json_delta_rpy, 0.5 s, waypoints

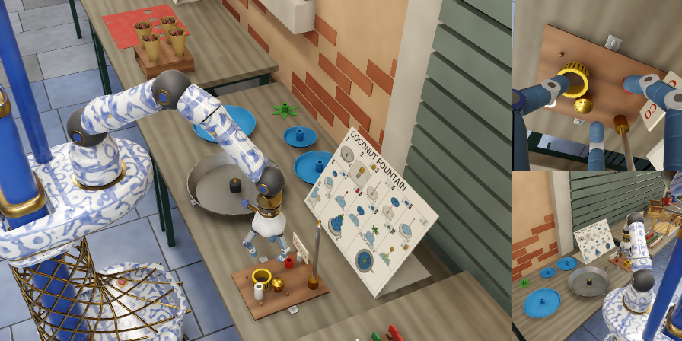R 366 -459 849, 0 -1 -100, 96 -28 0, 67, tips 0 -41 147, 36 21 147, -36 21 147. Base. Camera -209 -1320 2046, 40 64 -66, 85 -53 0

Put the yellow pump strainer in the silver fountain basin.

{"arm": {"position": {"x": -37.0, "y": -21.9, "z": -0.4}, "rotation": {"roll": 0.4, "pitch": -0.7, "yaw": -23.9}, "thumb": {"thumb_x": 0.0, "thumb_y": 0.0, "thumb_z": -0.1}, "index": {"index_x": -0.2, "index_y": -0.4, "index_z": 0.6}, "middle": {"middle_x": 0.3, "middle_y": -0.4, "middle_z": 0.6}}}
